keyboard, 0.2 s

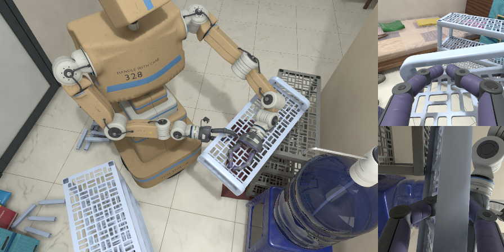R 174 926 559, 99 0 -16, 0 -100 0, 0, tips 0 2 140, 0 16 148. L 161 890 405, -59 29 -75, -79 -6 60, 2, tips 0 15 146, 0 -4 146. Camera 1588, -1 83 55, 100 1 0

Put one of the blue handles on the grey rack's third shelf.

R> thumb 0 0 -1 index 0 0 1 L> r1 k1 e1 l2 z17 thumb 0 7 0 index 0 -17 -1
